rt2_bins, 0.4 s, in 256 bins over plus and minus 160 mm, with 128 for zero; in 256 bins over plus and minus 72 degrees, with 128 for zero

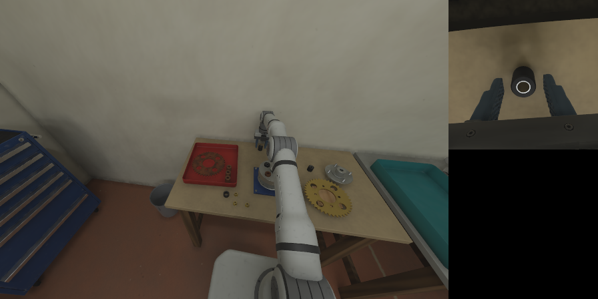R 814 55 34, 0 0 -100, 3 -100 0, 48. Base. Head 10 42. Camera 6 165 703, 73 13 -67, 18 -98 0

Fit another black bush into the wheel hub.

0 128 128 128 128 128 127 244 128 128 128 128 128
